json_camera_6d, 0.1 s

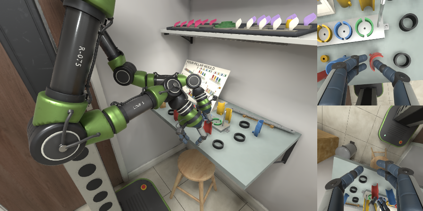R 134 141 615, 17 83 53, -85 -15 51, 30, tips 0 -24 145, 12 23 147, -12 23 147. L 265 78 851, 30 71 64, 35 54 -77, 13, tips 0 16 146, 12 -15 147, -12 -15 147. Base. Camera 1484, -8 -85 -52
{"right": {"position": [0.134, 0.141, 0.615], "rotation": [-0.501, 0.542, -0.675, -0.848, -0.150, 0.509], "gripper": 0.030, "thumb": [0.000, -0.024, 0.145], "index": [0.012, 0.023, 0.147], "middle": [-0.012, 0.023, 0.147]}, "left": {"position": [0.265, 0.078, 0.851], "rotation": [0.886, -0.456, 0.090, 0.354, 0.536, -0.767], "gripper": 0.013, "thumb": [0.000, 0.016, 0.146], "index": [0.012, -0.015, 0.147], "middle": [-0.012, -0.015, 0.147]}, "base": [0.000, 0.000, 0.000]}

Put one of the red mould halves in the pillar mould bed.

{"right": {"position": [0.134, 0.141, 0.615], "rotation": [-0.500, 0.542, -0.675, -0.848, -0.149, 0.509], "gripper": 0.030, "thumb": [0.000, -0.024, 0.145], "index": [0.012, 0.023, 0.146], "middle": [-0.012, 0.023, 0.146]}, "left": {"position": [0.266, 0.087, 0.856], "rotation": [0.885, -0.458, 0.089, 0.354, 0.534, -0.768], "gripper": 0.014, "thumb": [0.000, 0.016, 0.146], "index": [0.012, -0.015, 0.147], "middle": [-0.012, -0.015, 0.147]}, "base": [0.000, 0.000, 0.000]}
